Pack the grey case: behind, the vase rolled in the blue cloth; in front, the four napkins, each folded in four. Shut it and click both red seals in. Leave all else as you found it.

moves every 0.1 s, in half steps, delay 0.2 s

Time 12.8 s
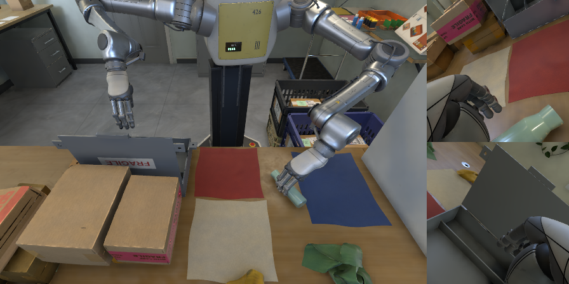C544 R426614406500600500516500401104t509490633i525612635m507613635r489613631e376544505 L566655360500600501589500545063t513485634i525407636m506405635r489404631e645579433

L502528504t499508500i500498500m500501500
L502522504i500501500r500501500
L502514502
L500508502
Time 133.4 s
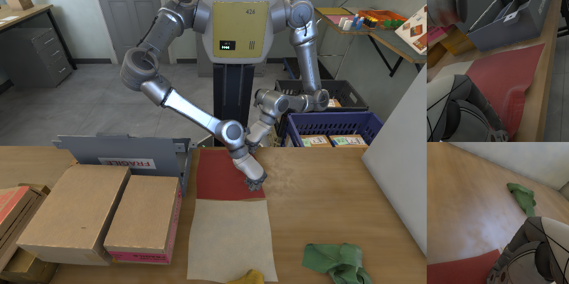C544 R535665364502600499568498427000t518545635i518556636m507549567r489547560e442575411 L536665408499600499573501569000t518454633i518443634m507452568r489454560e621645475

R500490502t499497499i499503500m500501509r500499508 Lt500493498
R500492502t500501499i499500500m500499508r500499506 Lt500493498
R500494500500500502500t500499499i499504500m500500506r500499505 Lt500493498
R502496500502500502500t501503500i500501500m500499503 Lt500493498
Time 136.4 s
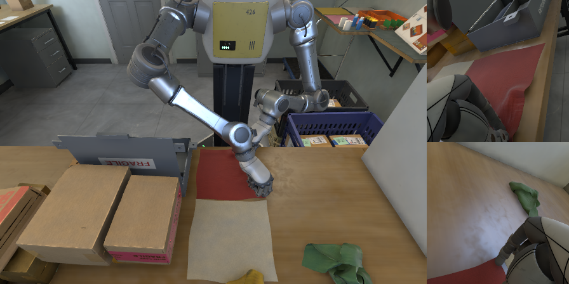C544 R539665362498600502568503427022t514525634i516579635m507547580r489543572e450571408 L536665408499600499573501569000t518453633i518442634m507452568r489454560e621645475

R494506508502500502500t500506499i501491499r500500497 Lt500493498
R494504506t500506499i501492499m500500497r500500497 Lt500493498
R494504506502500502500t499503500m500500497r500500497 Lt500493497
R494504508t500505499i501493498m500500497r500500497 Lt500493497
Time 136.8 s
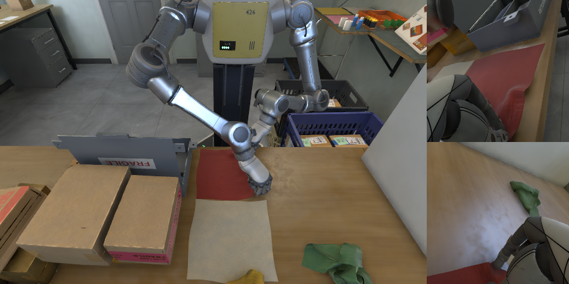C544 R538665363498600502568503427009t516534633i517571634m507547576r489543568e449570408 L536665408499600499573501569000t518454633i518442634m507452568r489454560e621645475

R494502508502500502500t500505499i500494499m500500497r500500497 Lt500494497
Rt500504499i500495499m500500497r500501497 Lt500494498
Rt499503500m500500497r500501497 Lt500494498
Rt499503500i500497500m500500497 Lt500493498
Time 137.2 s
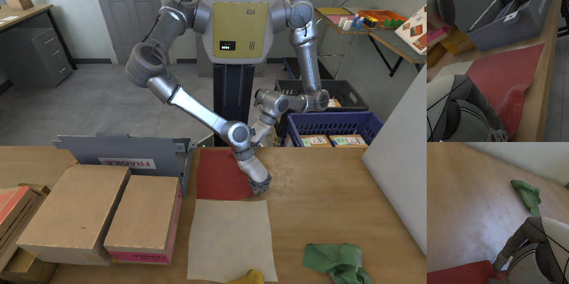C544 R537665363497600503568505427000t517541632i518563633m507547572r489544563e449570408 L536665408499600499573501569000t518454633i518442634m507452568r489454560e621645475

R500500502t499503500i500497500m500501498r500501498 Lt500493498
Rt499501500i500498500m500501498 Lt500493498
Rt499499501i500500501m500502499r499502499 Lt500493497
Rt499498501i500501501m500501500 Lt500493497
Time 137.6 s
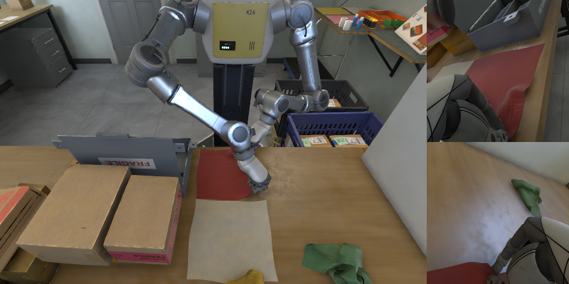C544 R537665363497600503568505427000t517543632i518561633m507548568r489545561e449570408 L536665408499600499573501569000t518453633i518442634m507452568r489454560e621645475

Rt499498501i499502501m500500502r500500502 Lt500493497
R498502504t499494502i499506502m499498509r501497511 Lt500493498
R496502504i499505502r500498507 Lt500493498
Rr500499506 Lt500493498
Ri499505502m500500502r500500503 Lt500493497
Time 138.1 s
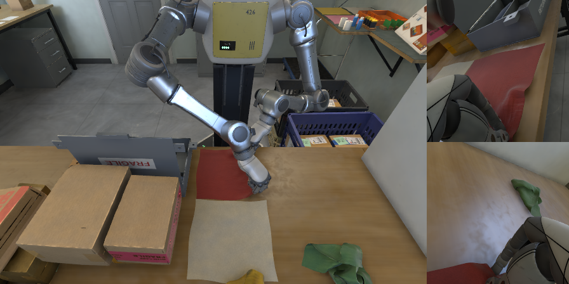C544 R537665364497600503568505427001t516537634i518562634m507546575r489544568e449570408 L536665408499600499573501569000t518454633i518442634m507452568r489454560e621645475

R498504502t500502500i499503502m500501504 Lt500493497
Rt500504499i499502500 Lt500493497
R496504504t500501500i499502501 Lt500493498
Rt500501500i500501501 Lt500493498
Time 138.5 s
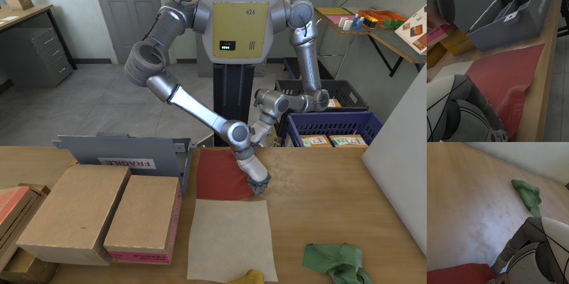C544 R537665364497600503568504427000t516538634i517562635m507547580r489544571e449570408 L536665408499600499573501569000t518454633i518442634m507452568r489454560e621645475

R498504502t500499500i500501501 Lt500494498
Rt500501500 Lt500493497
Rt500501500i500499500 Lt500493497
R496504504t500506499i500495499m500500499r500500499 Lt500493497
Rt501510497i501491497m500500496r500500497 Lt500493498
Rt501511496i502489496r500500497 Lt500493498
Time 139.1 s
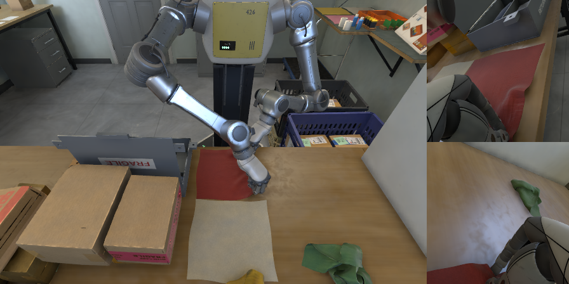C544 R537665364497600503568504427000t517539634i517562635m507547580r489544571e448570408 L536665408499600499573501569000t518454633i518442634m507452568r489454560e621645475

Rt500497501i500503501m500499502r500500501 Lt500493498
Rt500501500i500499500m500499503 Lt500493497
R498504504t500506498i501495498m500500499r500500499 Lt500493497
Rt501510497i502491497m500500496r500500497 Lt500493497
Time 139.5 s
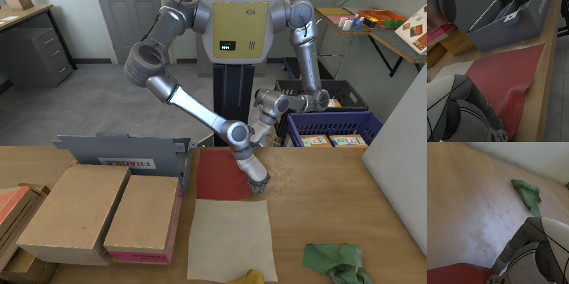C544 R536665364497600503568505427000t517542634i518559635m507547579r489544570e448570408 L536665408499600499573501569000t518454633i518442634m507452568r489454560e621645475

Rt501510497r500500497 Lt500494498
Rt501509497i501491497m500500497r500500497 Lt500494498
Rt501509497m500500497r500500497 Lt500493498
Rt501509497m500500497r500500497 Lt500493498
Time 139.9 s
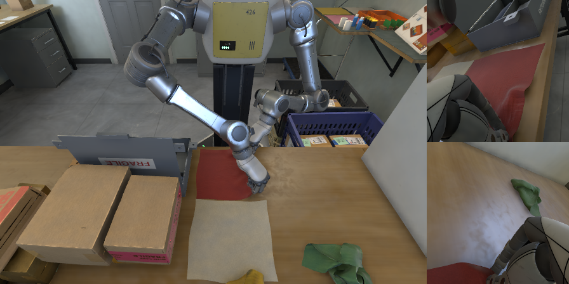C544 R536665364497600503568505427000t517543634i518559635m507547576r489544567e448570408 L536665408499600499573501569000t518454633i518442634m507452568r489454560e621645475

Rt501509497m500500497r500501497 Lt500493498
Rt501509497m500500497r500501497 Lt500493497
Rt501509497m500500497r500501497 Lt500493497
Rt501509497m500500497r500501498 Lt500493497
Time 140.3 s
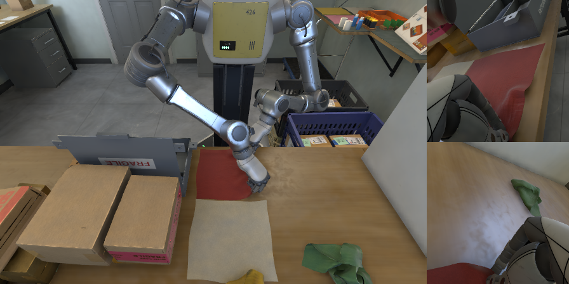C544 R536665364497600503568504427000t517543634i518559635m507547572r489545563e448570408 L536665408499600499573501569000t518454633i518442634m507452568r489454560e621645475

R500500504t501509497m500501497 L502496502t500493498
R502496504t501509497r500501499 L506492504t500493498
R504492504t501510497m500501499 L508490504t500493497
R506486504t501510497 L508488504t500493497
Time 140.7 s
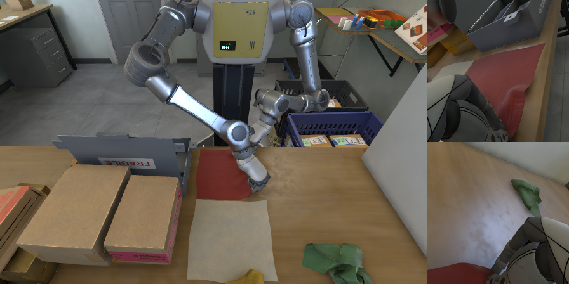C544 R536665364497600503568505427000t517543634i518559635m507548568r489546561e448570408 L537665408499600499573501569000t518454633i518442634m507452568r489454560e621645475

R506484504t501510497 L508488504t499502501i499497501m499501512r500503511
R506486504t501510497 L508486504t500500502i500500502
R506488504t501510497 L508488504i500501501
R506488502t501510497i502490497 L508488504i500505500
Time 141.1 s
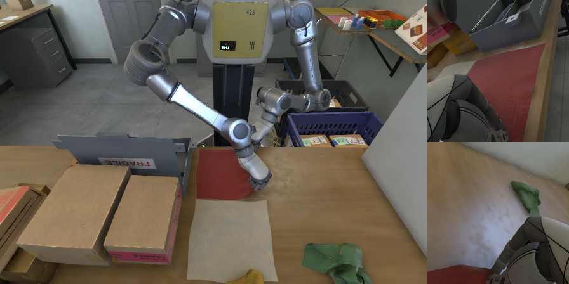C544 R538663365497600504568505427000t517543634i518559635m507549568r489546560e449568408 L539663408499600499573501569000t518455634i518440635m507453575r489456566e623644475

Rt501510497 L506492504t501495498i501505498
R500496502t501510496 Lt501492497i502509497m500500498r500500498
Rt501511496i501489496 L500498502t501494498i501506498m500500496r500500497
Rt501511496 Lr500500497
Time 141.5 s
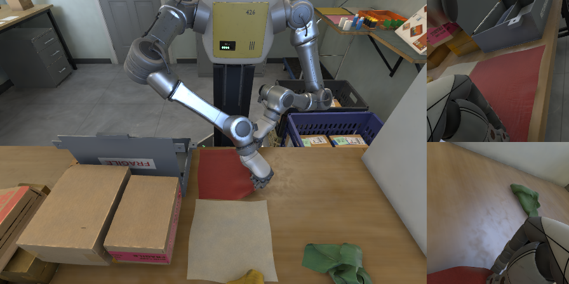C544 R539661365497600504568505427000t517543634i518559635m507549568r489546560e449567408 L540661409499600499573501569000t518455635i518442636m506453580r489457571e624643475

Rt501511496 Lm501500497r500499497
Rt501511496 Lt501495498m501500498
Rt501512496 L498500502t501496499i501504499m500500499
Rt501512496 L496500502t500499499i500502499m500500502r500501502
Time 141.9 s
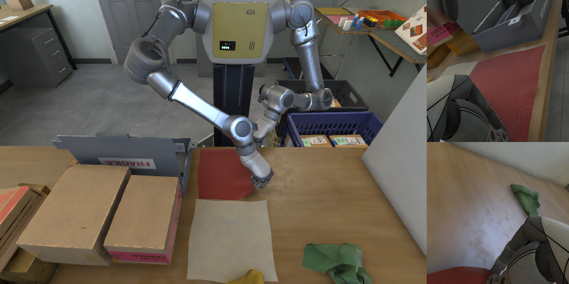C544 R539661365497600504568505427000t517542634i518558635m507549568r489546560e449567408 L540661409499600499573501569000t518455635i518442636m507453575r489456566e624643475

Rt501512496 L494500502t500504500i500498500m500500505r500501504
Rt501512496 L494500502t499506500i499495500m500500505r500501505
Rt501512496 L494502502502502498500t500503500i500497500
Rt501512496 L492502504t500502500i500498500
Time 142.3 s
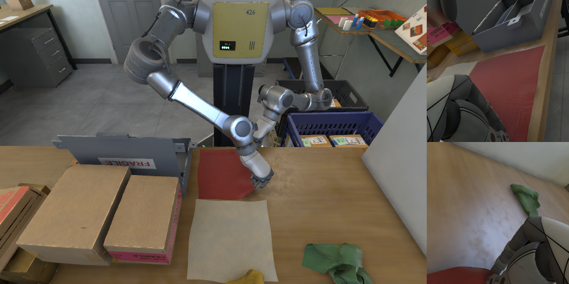C544 R539661365497600504568505427000t517542634i518558635m507549568r489546560e449567408 L539661409499600499573501569000t517458635i518440636m507453579r489457570e623644474

Rt501512496 L490502504t500503500i500498500
Rt501512496 L490502502i499497500
Rt501512496 L490502502502500498500
Rt501512496 L490502502t500502500i500498500
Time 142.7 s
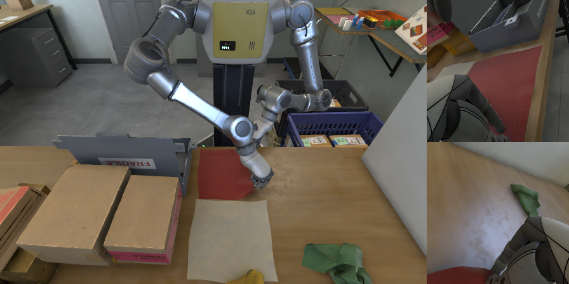C544 R539661365497600504568505427000t517542634i518558635m507549568r489546560e449567408 L538662409500600500573500568001t516462635i517437636m507453580r489457572e622644474

Rt501512496 L490502502t500502500i500498500
Rt501512496 L492502502500502498500t500503500i500497500
Rt501512496 L494502502
Rt501512496 Lt499505500i499495500
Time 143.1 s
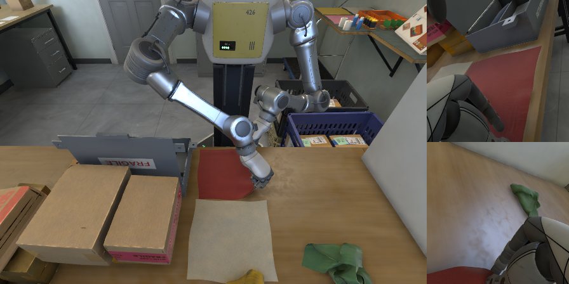C544 R539661365497600504568505427000t517542634i518558635m507549568r489546560e449567408 L536663409501600501574498568004t516464635i517435636m507453580r489457572e620644472

Rt501512496 L498500502t499507500i499492500
Rt501512496 Lt498510500i499490500
Rt501512496 Lt499510500i500489500
Rt501512496 Lt499508500
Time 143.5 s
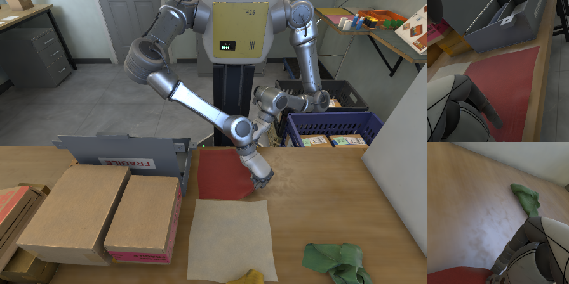C544 R539661365497600504568505427000t517542634i518558635m507549568r489546560e449567408 L535663409502600501574498568016t515472635i516427636m507453580r489457572e620644472

Rt501512496
Rt501512496
Rt501512496 L498508502
Rt501512496 L498516502
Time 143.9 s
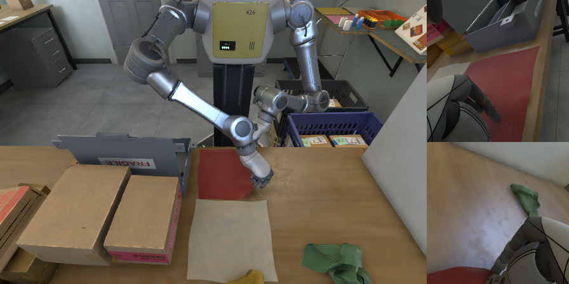C544 R539661365497600504568505427000t517542634i518558635m507549568r489546560e449567408 L535663409502600501574498568028t514480635i516419636m507453580r489457572e620644472

Rt501512496 L500512502
Rt501512496
Rt501512496
Rt501512496
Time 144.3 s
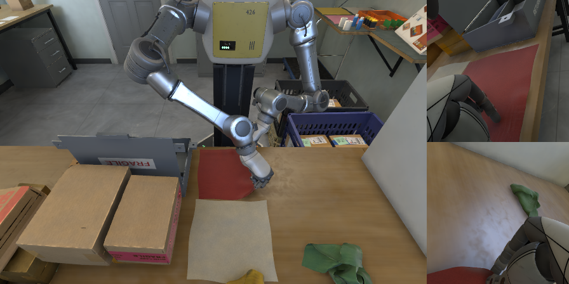C544 R539661365497600504568505427000t517542634i518558635m507549568r489546560e449567408 L535665409501600501574499568028t514480635i516419635m507453580r489457572e620645473

Rt501512496 Lt501498500i500501500
Rt501512496 L498504502502500498500i500502500
Rt501512496 L498504500t501496500
Rt501512496 L496504498t500497499
Rt501512496 L496504498502500498500t501493499i501505500m500500498r500499498
Rt501512496 Lt501489498i501509499m500500496r500500497
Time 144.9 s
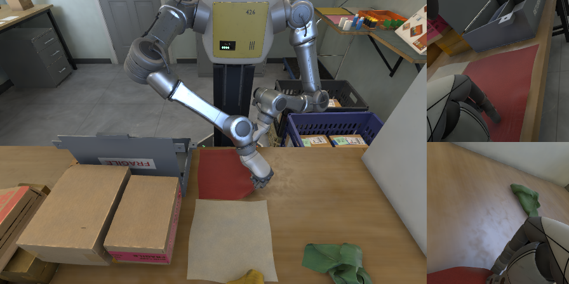C544 R539661365497600504568505427000t517542634i518558635m507549568r489546560e449567408 L535665409501600501574498567023t514476634i517422635m507453580r489457572e619645472

Rt501512496 L498504500t501489498i501510498r500500497
Rt501512496 L496504500502500498500t500491498i500510498m500500497r500500497
Rt501512496 L496502500t500498500i500503500m500500497r500500497
Rt501512496 L496500498t499497500i500504500m500500497r500500497
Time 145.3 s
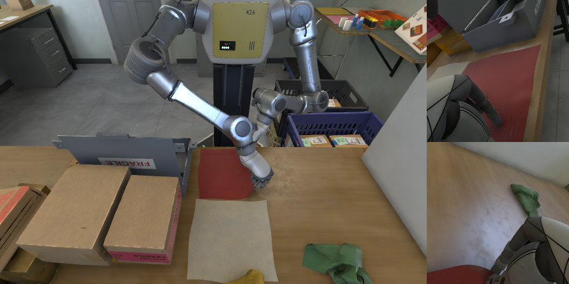C544 R539661365497600504568505427000t517542634i518558635m507549568r489546560e449567408 L534665408502600501574498567008t516465632i517431634m507453576r489457569e618645471

Rt501512496 Lt499499500i500501500m500500497r500499497
Rt501512496 L496502498t500495499i501504499m500500497r500499497
Rt501512496 L496500498502500498500t500495499i501504499m500500497r500499497
Rt501512496 L498500500t499496499m500500497r500499497
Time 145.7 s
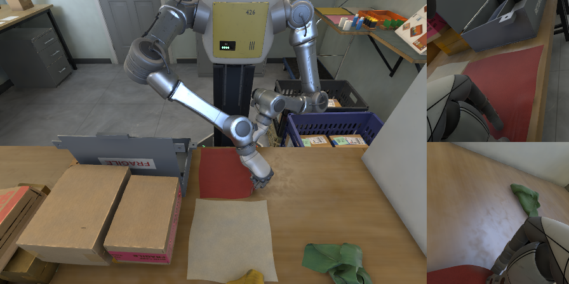C544 R539661365497600504568505427000t517542634i518558635m507549568r489546560e449567408 L534665408502600502574497567003t517462632i517435633m507453572r489456564e618644471

Rt501512496 Lt500497500i500503500m500499497
Rt501512496 Lt499498500r500499498
Rt501512496 Lt498510503i498492503m499501511r500502510
Rt501512496 Li498490503
